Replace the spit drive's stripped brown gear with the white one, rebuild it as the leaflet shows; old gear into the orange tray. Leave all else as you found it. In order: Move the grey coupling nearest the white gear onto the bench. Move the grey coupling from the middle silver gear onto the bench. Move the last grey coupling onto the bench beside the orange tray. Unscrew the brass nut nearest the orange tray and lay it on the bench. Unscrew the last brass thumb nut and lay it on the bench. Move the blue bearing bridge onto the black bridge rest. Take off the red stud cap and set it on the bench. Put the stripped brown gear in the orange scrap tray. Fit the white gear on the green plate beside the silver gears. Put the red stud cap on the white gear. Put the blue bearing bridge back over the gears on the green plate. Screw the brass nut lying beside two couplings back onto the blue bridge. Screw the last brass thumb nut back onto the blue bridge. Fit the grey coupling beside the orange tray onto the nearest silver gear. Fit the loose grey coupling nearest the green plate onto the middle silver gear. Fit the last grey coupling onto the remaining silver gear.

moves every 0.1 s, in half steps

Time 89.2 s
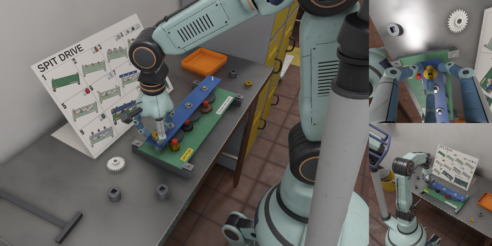C542 R484635384500600500477500597037t500474646i523513646m477513647e558532368

R500500500502616500500
R500500500502618500500
R500500500502618500500
R502500500500618502500t500505500i496498500m504497500
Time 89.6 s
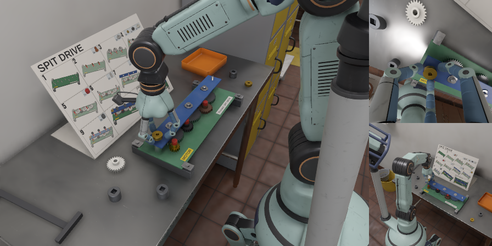C542 R484635384500600500561500579037t500474646i523513646m477513647e558532368

R500500500500616502500
R500500500502610500500t500505500i496498500m504497500
R500500500501568498500t500505500i496498500m505498500
R500500500500524500500t500500499i496498500m505498500
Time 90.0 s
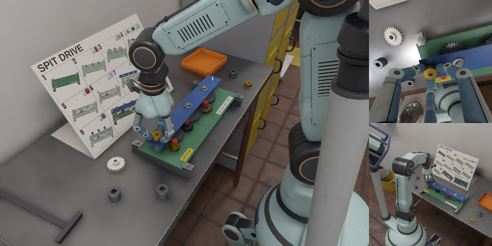C542 R484635384500600500596500527027t500479647i518511647m482511647e558532368

R500500500t500499500i496498500m501500500
Rt500504499i497498499m504497498
R500500500500490500500t500512496i490494495m512493494
R500500500500450500500t500515494i486492492m516491491
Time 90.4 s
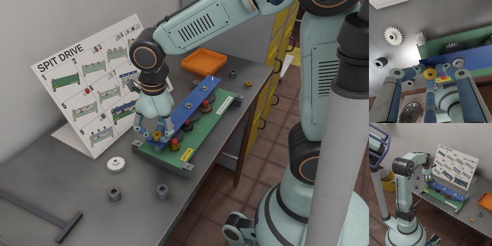C542 R484635384500600500594500534024t500479647i517510647m482510647e559532368

R500500500500406500500
R500500500500388500500i486491492m516491491
R500500500498382500500t500514493i484490491m518490490
R500498502498380499500t500516493i482489490m520489489
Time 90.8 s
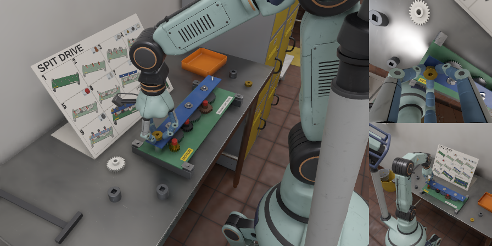C542 R484635384500600500537500593023t500480646i516510646m483509646e559532368

R500498502500382500500t500517492i482489489m521489488
R500500500500382500500
R500498500498382500500i482489489
R500498502498382499500
